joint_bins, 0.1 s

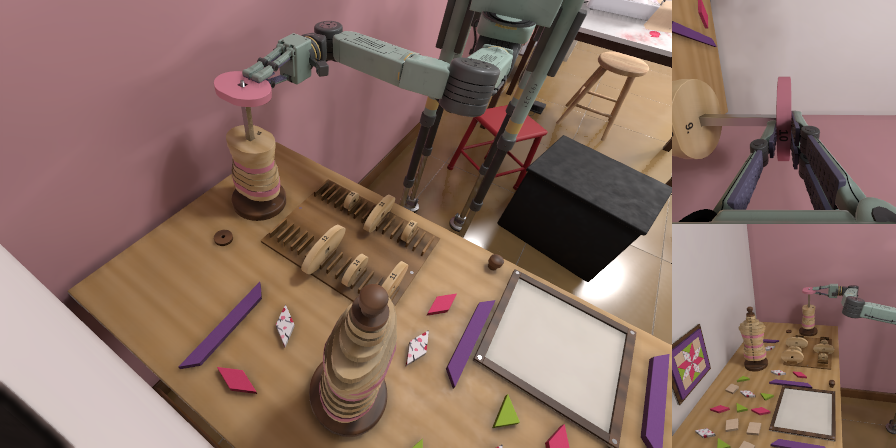R joints -3 102 90 113 -13 -100 -5, 732 -412 311, 98 -18 -1, 1 0 100, 15. Torso joints 593. Base. Camera 1310 16 695, -61 -24 -76, -43 90 6

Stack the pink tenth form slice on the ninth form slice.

128 126 131 128 131 128 126 18 128 128 128 128
